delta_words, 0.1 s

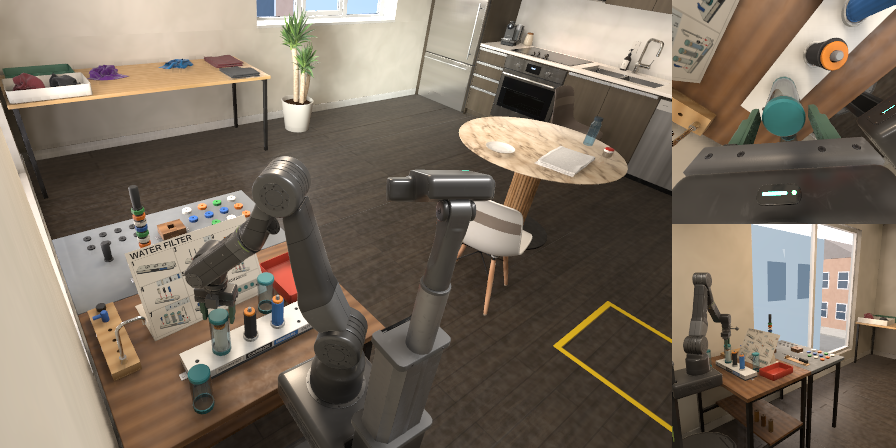R -269 957 893, 0 100 0, 99 0 -11, 69. Base. Camera 1141, 4 56 83, 100 -8 0

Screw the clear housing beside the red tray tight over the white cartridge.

R up 1 ccw 29
